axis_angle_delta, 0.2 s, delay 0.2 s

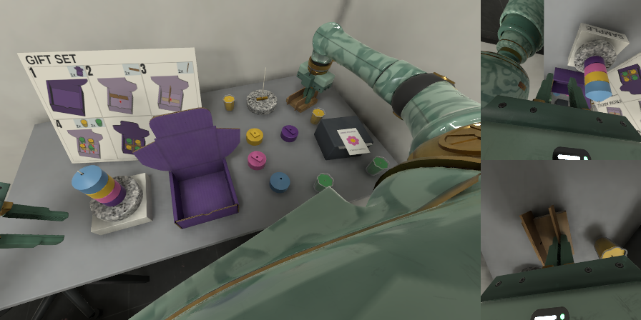R 478 -550 31, 0 -1 -100, -100 -9 0, 3. L 357 193 174, -14 -49 -86, 96 -28 1, 30. Base. Camera 122 -37 518, 45 -28 -85, -53 -85 0

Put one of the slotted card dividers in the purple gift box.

right position: -0.1 0.1 2.2; rotation: 0.10 -0.99 -0.07 0.1; gripper: 0.0
left position: 0.0 0.0 0.0
base: 0.0 0.0 0.0
